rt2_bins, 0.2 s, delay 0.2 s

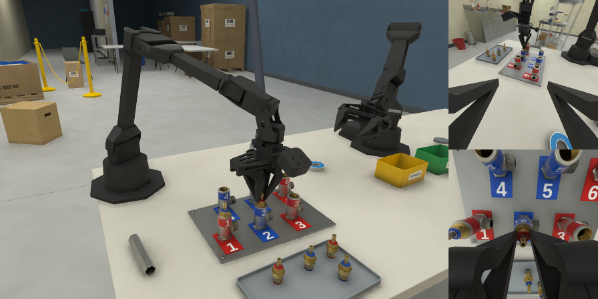R 384 -194 87, -1 -1 -100, -21 98 0, 16. L 251 132 159, 34 -86 -37, -92 -39 6, 66. Camera 918 -468 440, -88 30 -37, 33 95 0

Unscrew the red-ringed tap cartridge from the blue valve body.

0 128 128 128 129 128 216 212 128 128 128 128 128 128 0
